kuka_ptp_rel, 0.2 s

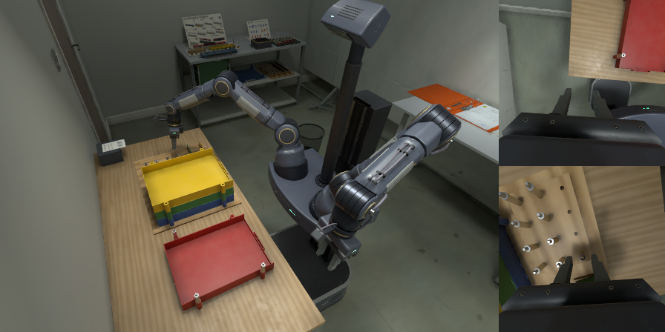R joints 31 44 -19 62 5 53 -34, 499 -596 93, 17 -4 -99, -21 -98 0, 36. L joints -4 -15 -22 114 -24 68 -13, 300 379 282, 14 0 -99, -1 -100 0, 40. Torso joints 486. Base. Camera 680 663 977, -34 -68 -65, -90 44 0

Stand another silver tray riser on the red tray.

R: PTP_REL {A1 -0.04, A2 2.38, A3 -1.28, A4 0.26, A5 2.06, A6 -2.39, A7 -1.23}
L: PTP_REL {A1 -0.02, A2 0.04, A3 0.03, A4 -0.07, A5 0.01, A6 0.06, A7 0.03}
